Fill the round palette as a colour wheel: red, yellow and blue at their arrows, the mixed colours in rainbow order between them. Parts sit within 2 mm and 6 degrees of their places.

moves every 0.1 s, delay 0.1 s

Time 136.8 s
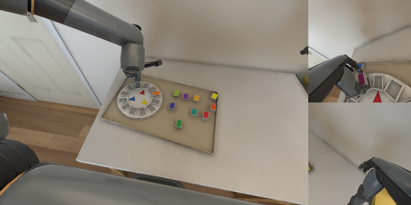C555 R625563329499600500517500599096t517487622i529606623m506607625r482607621e631551222 L479614357500600499537499407017t517477624i525432625m506456567r487458559e427508307

hold
hold
L500502498501499500500
L500506497
L500507498500499500500
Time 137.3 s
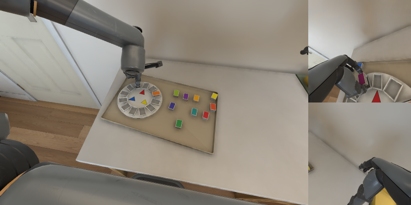C555 R625563329499600500517500599096t517487622i529606623m506607625r482607621e631551222 L479615357500600500537500407017t517477624i525432625m506456567r487458559e428508307

L500506499
L500505500
L500505500t501496499i500504499
Lt500499500i500501500
L500501500t500501500i500499500
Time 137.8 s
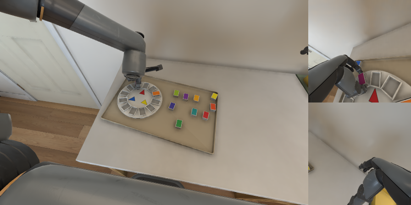C555 R625563329499600500517500599096t517487622i529606623m506607625r482607621e631551222 L479618356500600500538500408018t517478624i525431625m506456567r487458559e429510308

Lt500501500i500499500
Lt500502500i500498500
Lt500503500i500497500
Lt500506500i500494500m500500501r500500501
Lm500500504r500501504
